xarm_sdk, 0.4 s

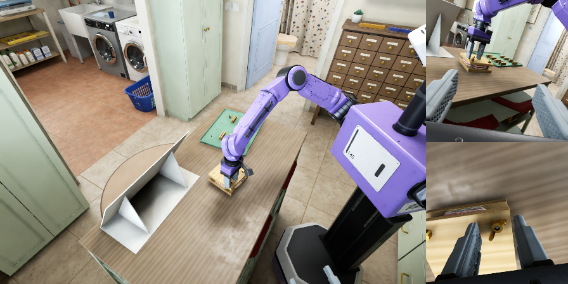R 576 -148 77, 0 1 -100, 77 64 1, 42. L 468 284 162, 8 -100 6, -99 -7 13, 94. Base. Camera 771 449 868, -14 -73 -67, -98 20 -1
right.set_servo_cartesian([576.5, -147.6, 76.7, 179.6, -0.1, 129.9])
right.set_gripper_position(383)
left.set_servo_cartesian([467.5, 284.2, 162.0, 64.6, -81.7, 29.6])
left.set_gripper_position(850)
base.move(0.0, 0.0, 0.0)

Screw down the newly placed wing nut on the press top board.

right.set_servo_cartesian([576.9, -146.9, 76.7, 179.8, -0.2, 188.0])
left.set_servo_cartesian([467.3, 284.4, 162.2, 64.4, -81.7, 29.8])
